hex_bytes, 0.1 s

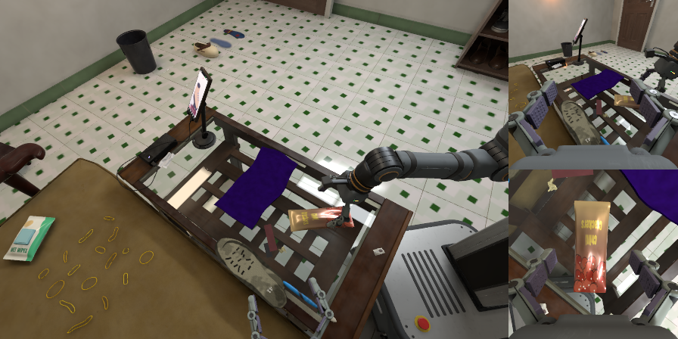R 174 684 324, -42 91 -3, -7 0 100, 105. L 22 516 79, -24 7 97, 97 -4 24, 106. Camera 773, -5 82 57, 100 6 0

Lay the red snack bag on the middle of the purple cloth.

800800800800800800013800800800800800800000
